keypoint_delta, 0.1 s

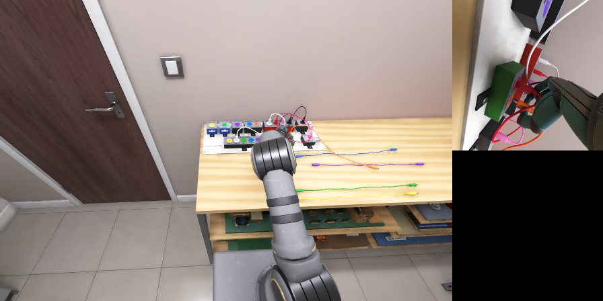R 308 584 658, 85 43 30, -30 -6 95, 2, tips 14 27 91, 16 45 93, 6 38 54. Base. Camera 645, 0 73 68, 100 0 0

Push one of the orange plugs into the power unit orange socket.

R500501498498499505501500497t502505498i501494497m500500500 B500500500
